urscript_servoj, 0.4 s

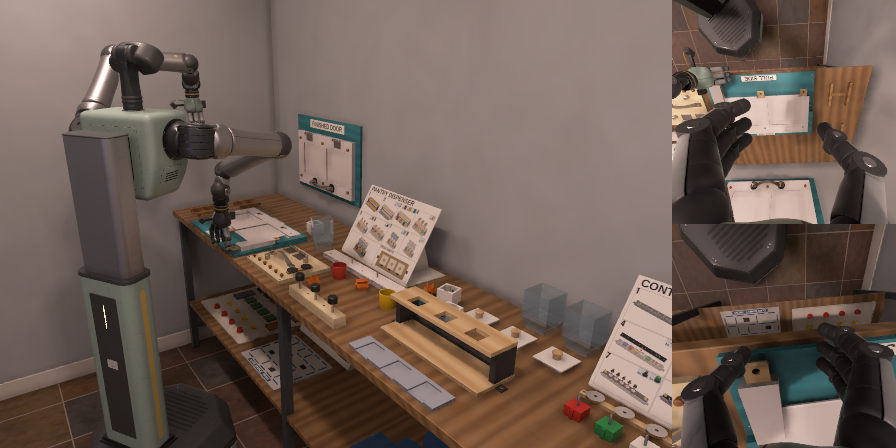R joints 82 21 -115 111 -61 -19 119, 397 -50 858, 4 8 -100, 52 85 9, 76, tips 0 -48 145, 23 46 146, 0 46 147, -23 46 147. L joints 140 18 -133 82 -75 50 13, 577 192 1278, -1 0 -100, 63 77 -1, 76, tips 0 48 145, 23 -46 147, 0 -46 146, -23 -46 147. Torso joints 828. Base. Camera -1225 -1312 1619, 86 40 -32, 42 -91 0
servoj([1.4374, 0.3589, -2.0147, 1.9368, -1.0662, -0.3322, 2.0683]) # right
rq_move(101) # right
set_thumb([0.000, -0.048, 0.145]) # right
set_index([0.023, 0.046, 0.146]) # right
set_middle([0.000, 0.046, 0.147]) # right
set_ring([-0.023, 0.046, 0.147]) # right
servoj([2.4451, 0.3175, -2.3286, 1.4382, -1.3167, 0.8688, 0.2187]) # left
rq_move(101) # left
set_thumb([0.000, 0.048, 0.145]) # left
set_index([0.023, -0.046, 0.147]) # left
set_middle([0.000, -0.046, 0.146]) # left
set_ring([-0.023, -0.046, 0.147]) # left
set_torso([0.828])
set_base([0.000, 0.000, 0.0000])

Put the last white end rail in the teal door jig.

servoj([1.4455, 0.3733, -2.0039, 1.8668, -1.0545, -0.2856, 1.9911]) # right
set_index([0.023, 0.047, 0.146]) # right
set_ring([-0.023, 0.047, 0.147]) # right
servoj([2.4460, 0.3184, -2.3281, 1.4395, -1.3168, 0.8684, 0.2192]) # left
rq_move(100) # left
set_thumb([0.000, 0.048, 0.144]) # left
set_base([0.000, 0.000, 0.0001])
